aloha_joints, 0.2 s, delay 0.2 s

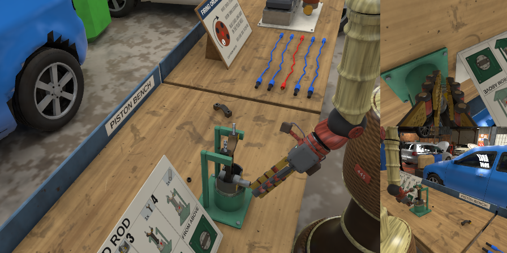R joints -3 33 17 137 10 -50 -135, 538 -8 112, 68 -10 -72, 59 65 47, 8. Torso joints 297. Base. Camera 845 473 814, -20 -73 -65, -95 30 -5
[-0.059, 0.571, 0.293, 2.387, 0.182, -0.876, -2.363, 0.06, 0.297, 0.000, 0.000, 0.000]

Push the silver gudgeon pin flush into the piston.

[-0.033, 0.574, 0.287, 2.374, 0.162, -0.861, -2.370, 0.07, 0.297, 0.000, 0.000, 0.000]
